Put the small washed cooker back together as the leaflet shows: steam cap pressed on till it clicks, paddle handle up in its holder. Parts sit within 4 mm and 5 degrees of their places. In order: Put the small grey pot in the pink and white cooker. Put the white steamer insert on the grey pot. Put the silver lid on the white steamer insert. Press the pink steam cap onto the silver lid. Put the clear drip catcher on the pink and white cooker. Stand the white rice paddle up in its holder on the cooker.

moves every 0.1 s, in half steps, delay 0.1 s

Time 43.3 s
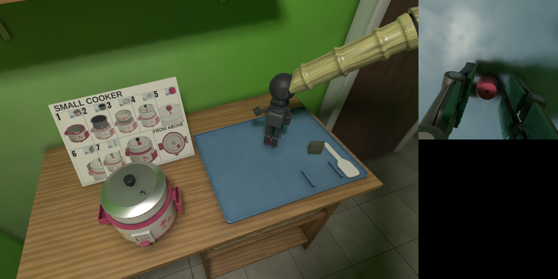C547 R551667405500600499546501589039e645543371

hold
hold
R499500498502500499461
hold
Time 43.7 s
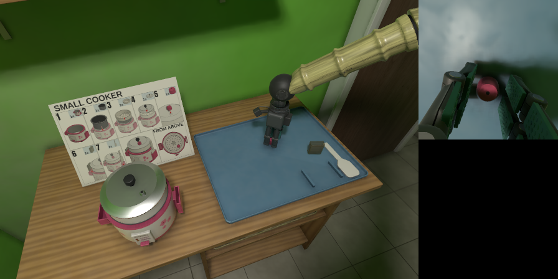C547 R551668405500600500546500589039e645543372

hold
hold
hold
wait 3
R500486500
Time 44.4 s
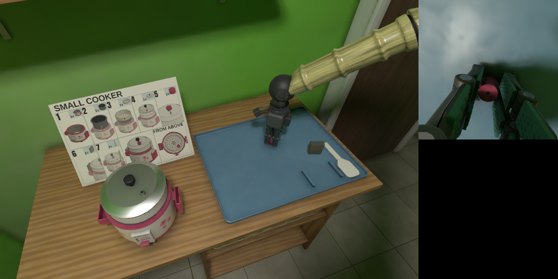C547 R551668405500600500546500589023e645542371

R496474497
R484460486
R469450476
R452446460499498498500e468462487
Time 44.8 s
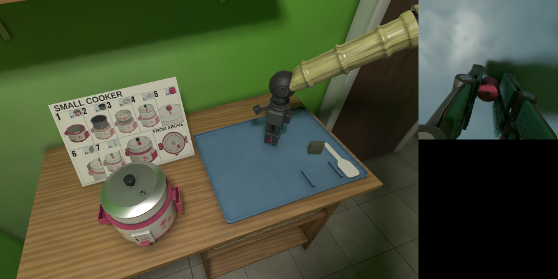C547 R549661403500600500546500589023e644538369

R437450445e455460487
R428450441500496500500e451462488
R429452442e451466489
R431450441498498501500e451466489
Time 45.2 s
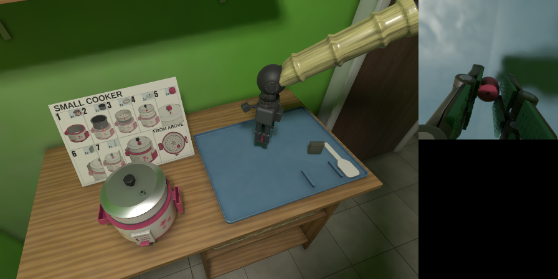C547 R535650392500600500544500590023e634530367

R431450441498496501500
R431450441
R428450441500498500500
R428450441500496500500
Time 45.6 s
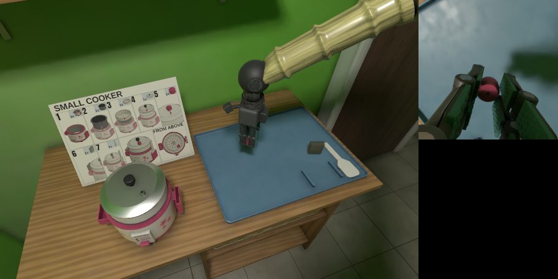C547 R520639379500600500543500590023e622522363

R431452441
R432452443498498501500
R432452443498498501500
R429452442498496501500
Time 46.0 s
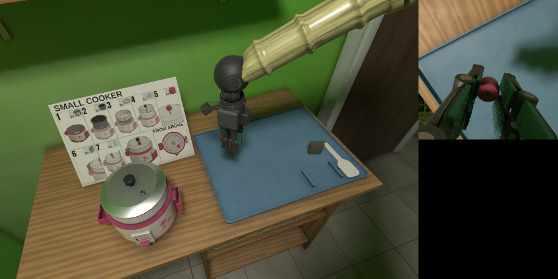C547 R505628366500600500541500591023e610516359

R428454441
R430458440500496500500e440476471
R429464442e437478470
R428472441501498502500e437484474
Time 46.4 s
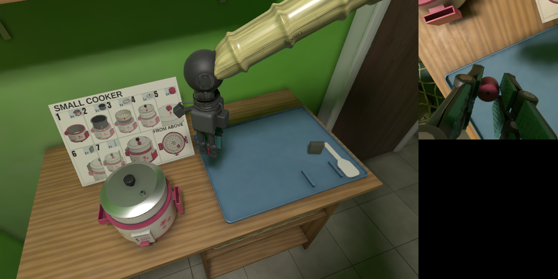C547 R489619353501600500538500592023e597511353

R427480439499498503500e436488477
R430488440498496501500
R428492441
R427496439500498500500
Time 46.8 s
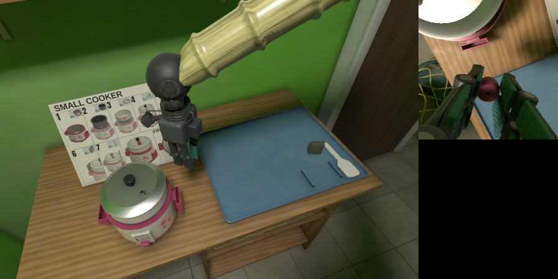C547 R473615340501600500536500593023e581509348

R427500439501496502500
R431500441
R439500448e440504471
R453500462498498501500e454502477
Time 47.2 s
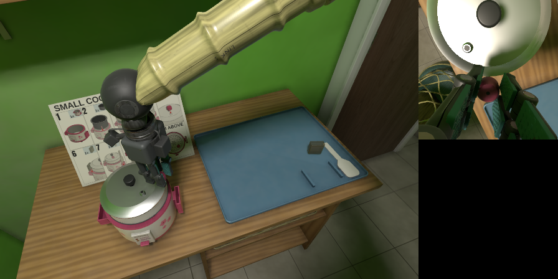C547 R458615327500600500535500594023e566510341

R471500475e473502487
R487498489e488502495
Re497502499
hold
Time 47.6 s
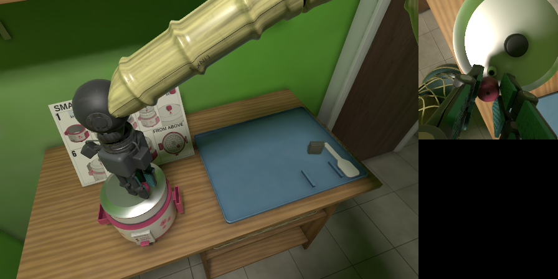C547 R452615322500600499534501594023e562510339

R500500500
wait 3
R500500500
hold
hold
R498502501
R496504502
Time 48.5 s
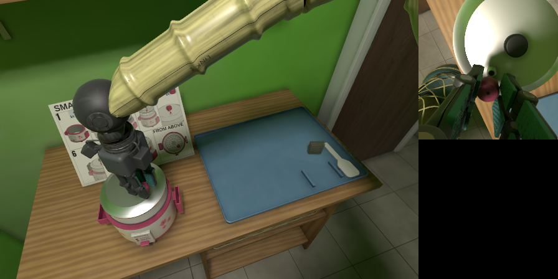C547 R452615322500600499534501594023e562511340

R493508504
R489510506
R489512506
R491514505
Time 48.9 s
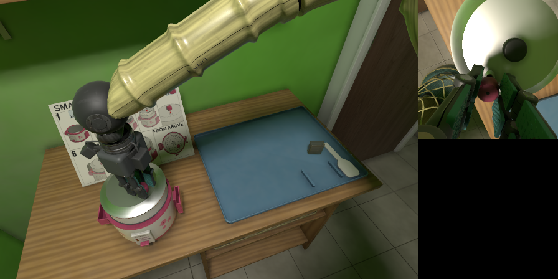C547 R451617323500600499534501594023e560512340

R495516503
R498516501
R500514500
R502512499
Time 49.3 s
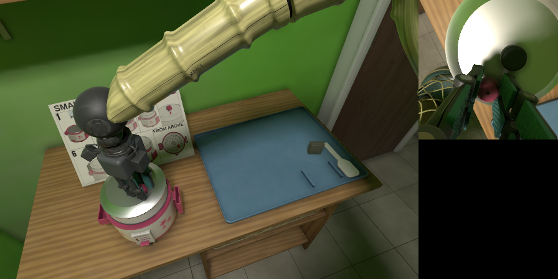C547 R450620324500600499534501594023e558514341

R502512499
R500512500
R500514500
R500518500
